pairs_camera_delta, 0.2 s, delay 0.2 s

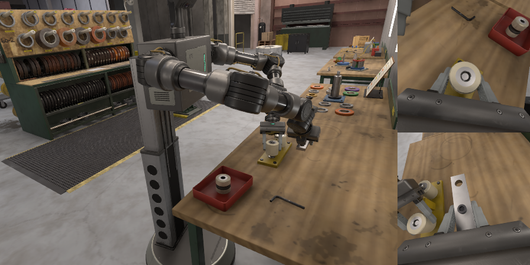R 442 35 1020, 44 39 81, 83 17 -53, 34. L 331 69 1112, -11 93 -34, -97 -3 24, 55. Base. Camera 592, -7 -92 -40

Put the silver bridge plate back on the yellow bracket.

R: position x=-1 y=-2 z=-1 rotation rx=+0.1 ry=+0.0 rz=-0.1 grip=-10 | L: position x=+1 y=+12 z=+6 rotation rx=-0.1 ry=-0.1 rz=-0.1 grip=-10 | base forward=+0 left=+0 turn_left=+0.0
